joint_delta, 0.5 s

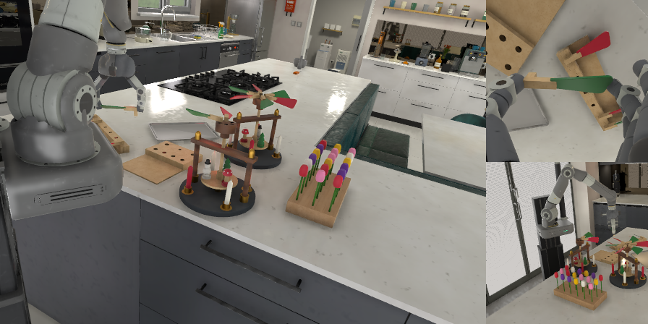R joints -45 26 21 106 -30 56 -93, 310 466 182, 4 1 -100, -89 46 -3, 113, tips 0 -70 176, 30 94 176, 0 66 179, -30 94 176. Torso joints 880. Base. Camera -23 -698 569, 56 71 -43, 82 -56 14

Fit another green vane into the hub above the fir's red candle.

R547404430530547569689485t500516502i500500500m500475499r500500500 B500500500
